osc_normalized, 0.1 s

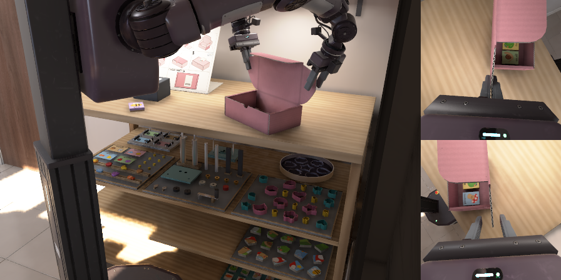R 652 -160 156, 0 42 -91, 100 3 1, 40. L 646 159 155, 0 -42 -91, -100 0 0, 2. Base. Camera -309 -1004 506, 51 76 -40, 83 -55 0

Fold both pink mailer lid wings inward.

[0.001, 0.004, -0.004, 0.000, 0.000, 0.000, 0.27, 0.000, 0.000, 0.000, 0.000, 0.000, 0.000, 0.99, 0.000, 0.000, 0.000]
